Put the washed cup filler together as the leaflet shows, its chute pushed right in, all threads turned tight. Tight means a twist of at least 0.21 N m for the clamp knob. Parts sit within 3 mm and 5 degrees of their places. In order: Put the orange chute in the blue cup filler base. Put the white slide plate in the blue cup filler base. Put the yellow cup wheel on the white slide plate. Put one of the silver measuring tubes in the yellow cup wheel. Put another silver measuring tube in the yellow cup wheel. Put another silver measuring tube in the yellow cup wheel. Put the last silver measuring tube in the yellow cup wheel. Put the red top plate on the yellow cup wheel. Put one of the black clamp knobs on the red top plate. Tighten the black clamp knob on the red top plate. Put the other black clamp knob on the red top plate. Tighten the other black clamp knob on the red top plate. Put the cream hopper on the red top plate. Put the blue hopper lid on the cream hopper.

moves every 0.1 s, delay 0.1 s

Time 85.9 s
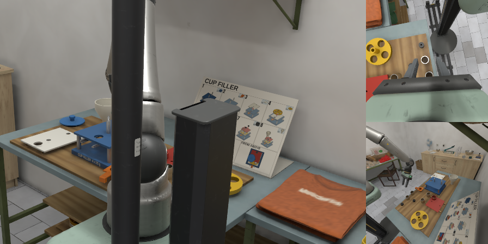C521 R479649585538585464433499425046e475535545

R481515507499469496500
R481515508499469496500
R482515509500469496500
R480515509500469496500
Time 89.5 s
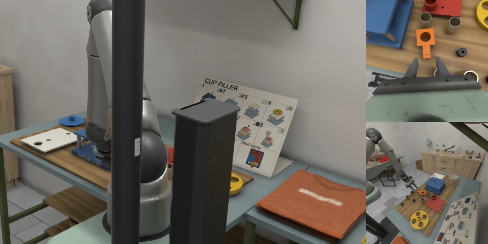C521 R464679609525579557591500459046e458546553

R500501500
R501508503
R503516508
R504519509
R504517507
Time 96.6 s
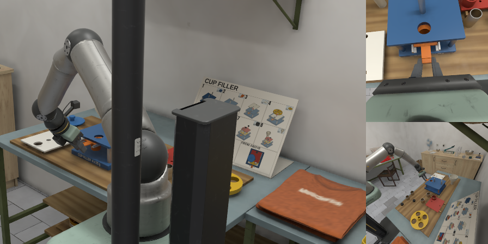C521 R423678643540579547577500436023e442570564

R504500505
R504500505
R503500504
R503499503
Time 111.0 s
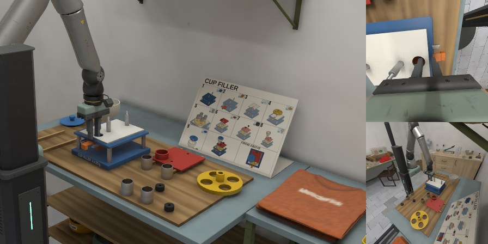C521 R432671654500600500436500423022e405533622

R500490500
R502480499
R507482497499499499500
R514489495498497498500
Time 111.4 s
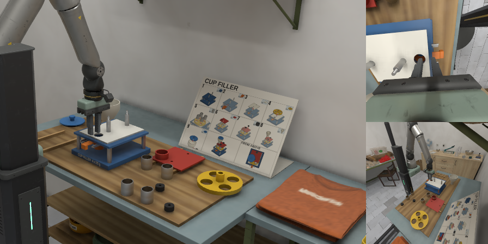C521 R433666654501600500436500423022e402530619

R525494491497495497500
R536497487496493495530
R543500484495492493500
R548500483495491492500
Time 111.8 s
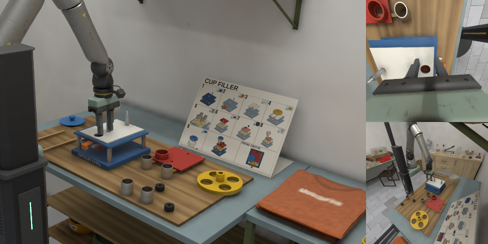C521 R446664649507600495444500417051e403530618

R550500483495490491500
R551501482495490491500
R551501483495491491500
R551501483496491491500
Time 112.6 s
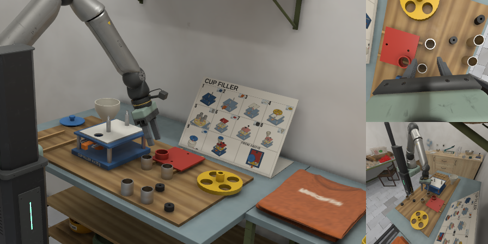C521 R490665634536593488470499405052e416539621

R550507484498491490500
R550507485498490490500
R549508485499490490500
R549508484499490490500
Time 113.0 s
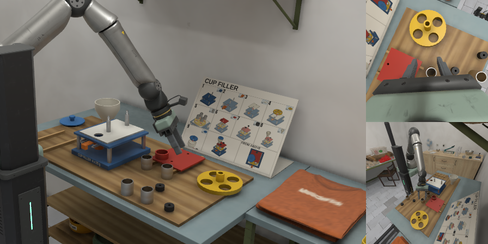C521 R513668627550586492484499401052e424548622

R548508485499491490500
R545509487500491490500
R537509490500493492500
R528508493500495494500
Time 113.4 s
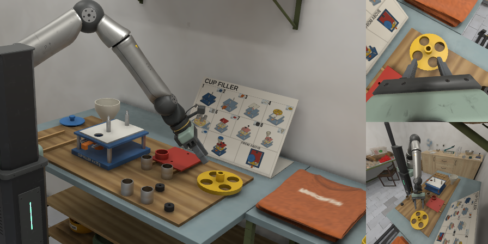C521 R533672621562578498498499400052e434559623

R519511496
R511513499501499498500
R505508501
R501503501
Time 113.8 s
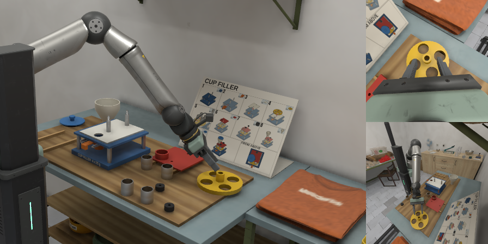C521 R541677619565576501502500400052e439568624

R500500500500500500500
hold
hold
R504509500
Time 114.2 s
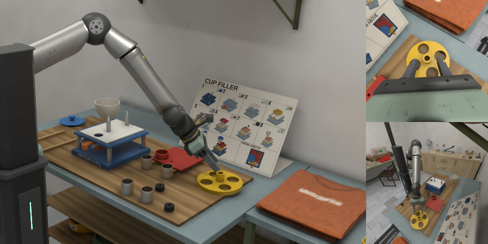C521 R541677619566575501502500400052e439568624

R508517500
R510520500
R509517500
R507514499
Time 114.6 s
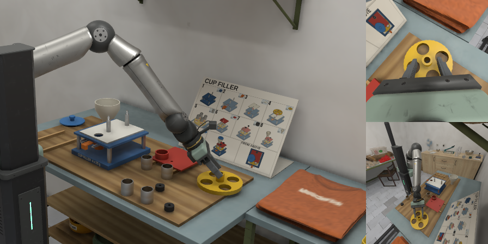C521 R544684620565576501502500400052e442574624

R505510499
R503505500
hold
hold
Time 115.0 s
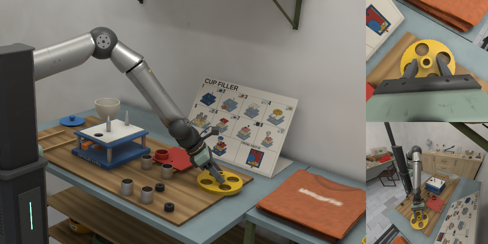C521 R546688619566576501502500400052e444579624

hold
R500500500500500500460
R500500500500500500460
R500500500500500500460
R500500500500500500490
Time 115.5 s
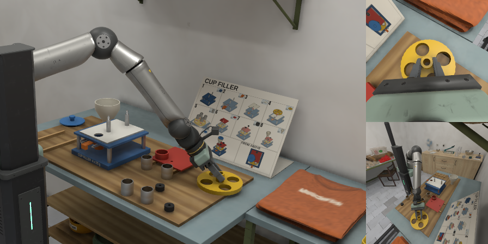C521 R546688619566576501502500400028e444579624

R500494500500500500490
R500483500500499500490
R496475503500498500500
R488477506500495500500
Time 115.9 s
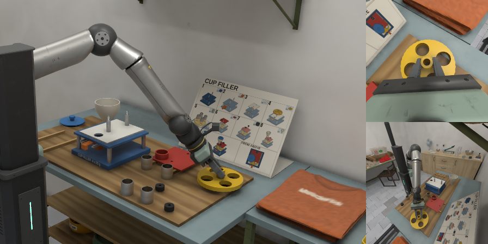C521 R546683620566576502503500400028e444576622

R479478511500491500500
R471476515500487500500
R464473519500485500500
R460472521500483500500e475464499
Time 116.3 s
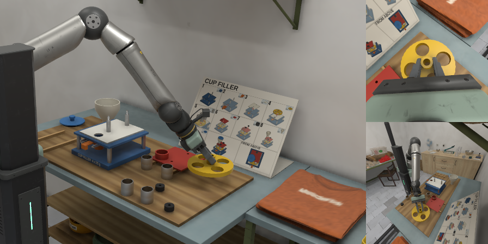C521 R535672625565575512518500402028e437564623

R459473522500482500500e475464493
R458474522500482500500e475466492
R457475523500482501500e474469492
R456477523500483501500e474472491
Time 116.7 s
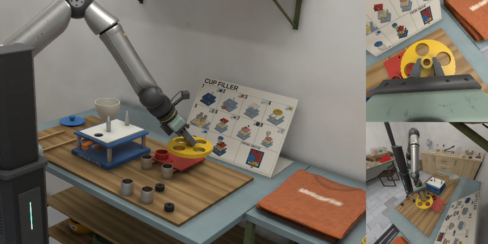C521 R517661634559575529544500410028e426549622

R455479523500482500500e474474491
R454481524500482500500e474476491
R453483524500482500500
R452485523500482500500
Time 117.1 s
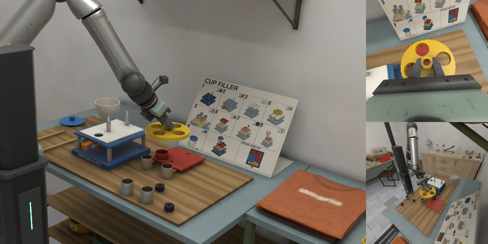C521 R496652645550575543566499425028e414537618

R451487524500482501500
R452488524500482501500
R451490524500482500500
R451491524500482500500
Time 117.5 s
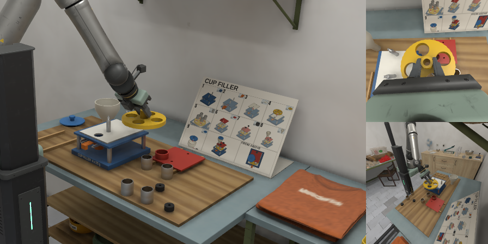C521 R475646655536576555584500446028e402529616

R450491524500482500500
R451492523500482500500e482491492
R456495520500483501500
R464499516500486501500
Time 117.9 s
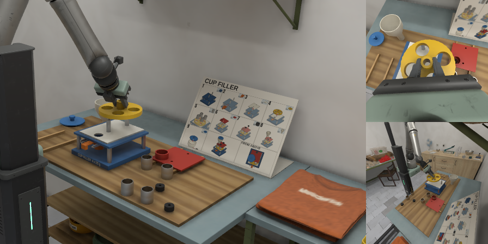C521 R453642665520576562595499470028e393524613

R475505512501490500500
R488512506501494500500
R496512501
hold
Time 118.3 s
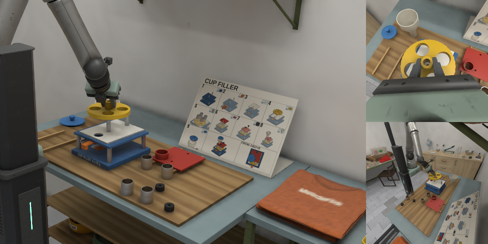C521 R444646669511575565599500483028e392524614

hold
hold
hold
R501507500
R501514500
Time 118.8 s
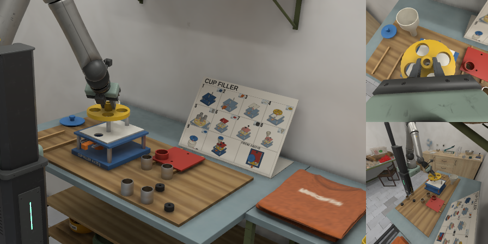C521 R444646669511575565599500483028e393524615

R501514500500499500500
R500511500
R500508500
R500506500
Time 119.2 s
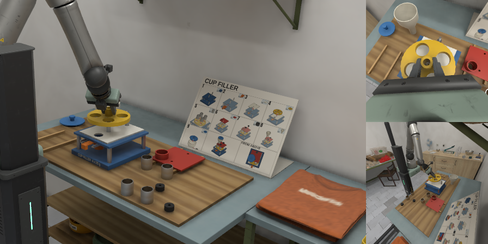C521 R444652669511575565599500484028e398528618

hold
hold
R500499500
hold
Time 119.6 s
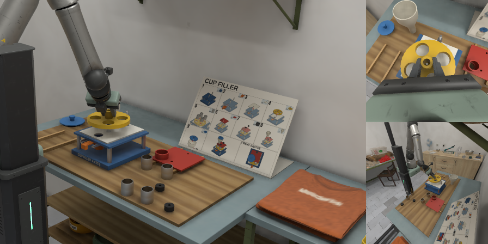C521 R444654669511575565599500484028e399528619

R500501500
R500507500
R500514500
R500518500
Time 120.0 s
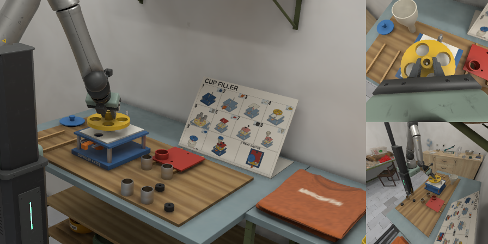C521 R444656669511575565599500484028e400529620

R500518500
R500514500
R500509500
R500504500
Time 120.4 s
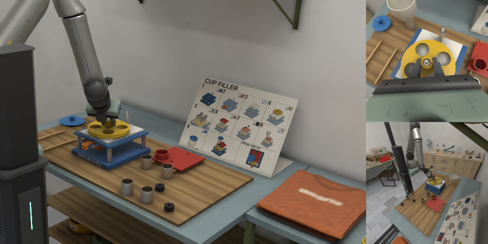C521 R444663669511575565599500484028e406534625

R500501500500500500514
hold
hold
hold
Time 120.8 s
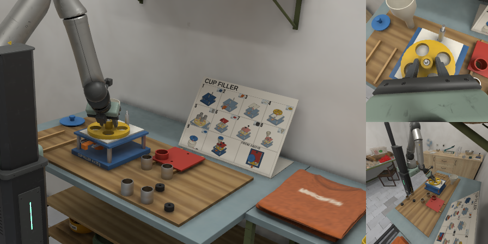C521 R444664669511575565599500484042e406535625

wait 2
R499491493
R498482485500501500500e488486480
R500482479500502500500
R503489476499504500500
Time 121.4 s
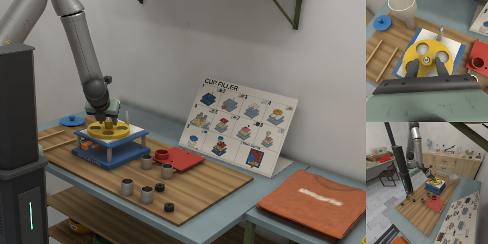C521 R443660666511575565599500483042e404532621

R507496470499508500500
R510503461499512501517
R514507455499514501500
R515509451498515501500
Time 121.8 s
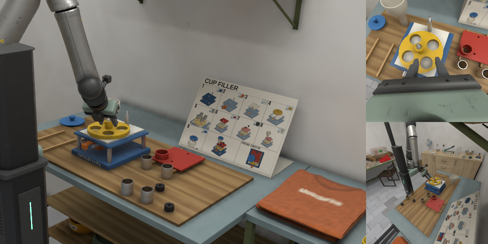C521 R446658652518576562596500472051e402529615

R515509449498516501500
R515509449498516501500
R515510449498516501500e515506486
R514511449498516501500e517507485
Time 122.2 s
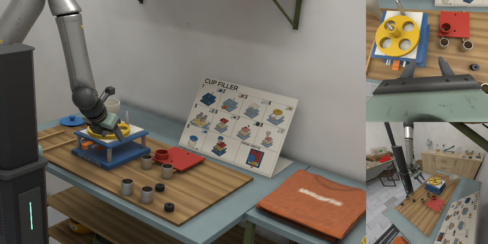C521 R453662629531578554586500450059e407530610

R514512449498516501500e518509487
R514512451498515501500
R513512454499514501500
R512512460499513501500
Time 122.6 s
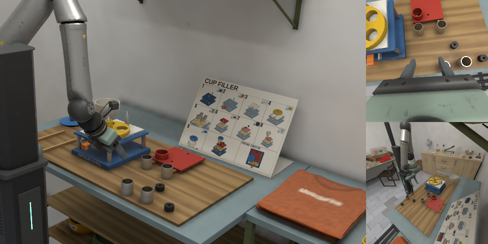C521 R460667607542580543572500430059e416534604

R508514472499511501500
R505515485499507500500
R506516495499504500500
R506516501
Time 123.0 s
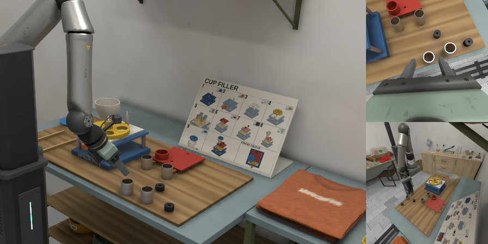C521 R464673594547581535560500420059e424541602

R503510503
hold
R500500500
hold
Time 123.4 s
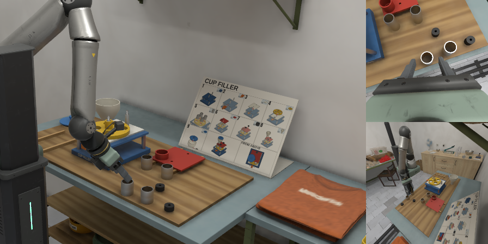C521 R465677594548581534558500419059e428545604

R501502501
R503508503
R506515504e512514502
R507519505e514517502
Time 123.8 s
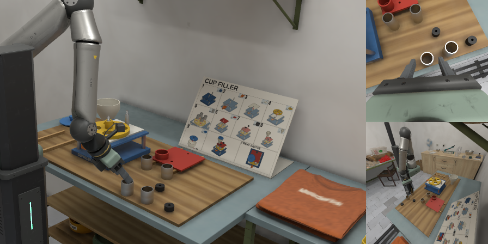C521 R466680595548581534559500419059e429546604

R506518504
R505514504
R504510503
R502505501
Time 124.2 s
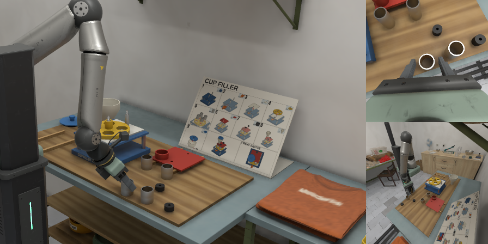C521 R469687597548581534558500419059e435553606

hold
R500500500
hold
R500500500500500500460
R500500500500500500460
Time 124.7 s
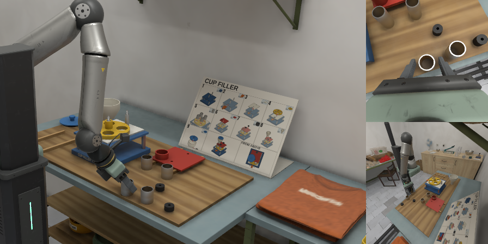C521 R469688597548581534559500419059e436555606

R500500500500500500460
hold
R500498500
R500488500
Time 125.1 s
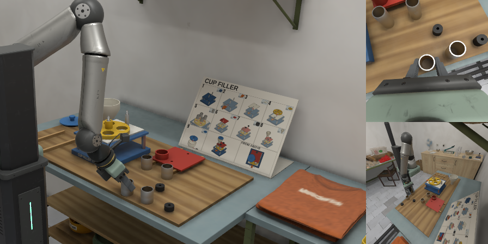C521 R469688597548581534559500419040e436555606

R500478502
R500477510500498500500
R501479519500497500500
R501479530500495500500
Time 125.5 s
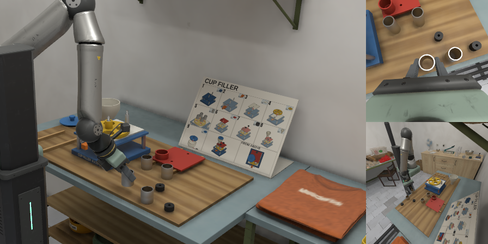C521 R469679600547581535560500420040e430548607

R500477540500493500500e474477509
R499476546500492500500e472477509
R498476547500492500500e472480509
R497476548500492500500e472482507
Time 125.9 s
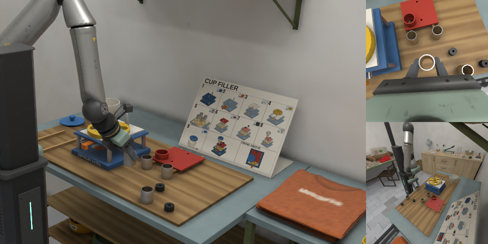C521 R469669618543581540568500427040e418538611

R496477549501492500500
R494478549501491500500
R492480549500491500500
R490481549500492500500
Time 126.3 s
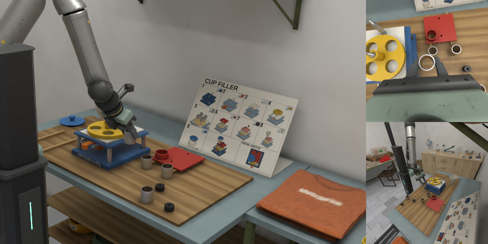C521 R467659640537581545577500436040e407531614

R487483549500492500500
R484484549500492500500
R481486548501492500500e486495503
R476487546501491500500e487495502
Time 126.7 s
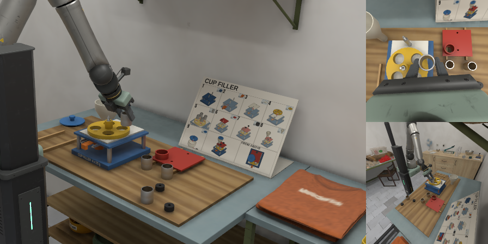C521 R460652662532581549584500446040e398527617

R472489541500491500500e487495504
R470494532500493500500e487496505
R471501521500495500500e490498506
R479511511500496500500
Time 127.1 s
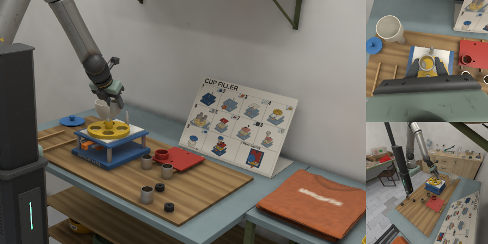C521 R448648678526581553590500456040e392525618

R489519506
R496522502
R499519500
R500510499
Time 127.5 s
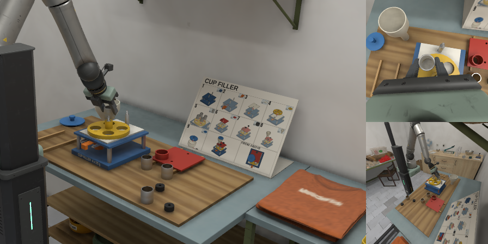C521 R443656680524581553591500458040e393528625

R500503500
hold
hold
hold
R500502500
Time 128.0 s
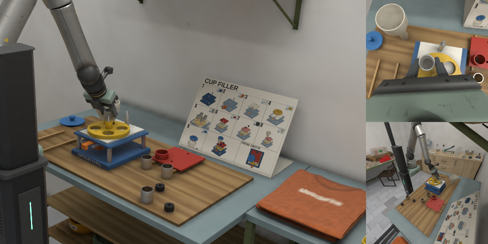C521 R443658680524581553591500458040e394530628

R500504500
R500505500
R500505500
R500505500
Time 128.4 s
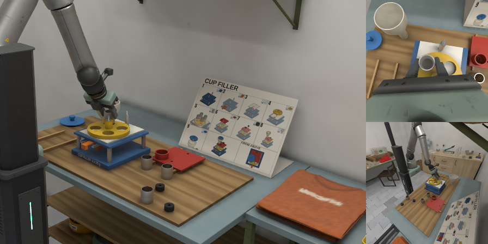C521 R443660680524581553591500458040e395531629

R500505500
R500505500
R500505500
R500504500
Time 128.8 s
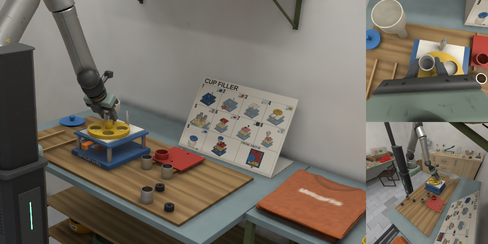C521 R443662680524581553591500459040e396532632

R500504499
hold
R500501500500499500510
R500500500500500500507
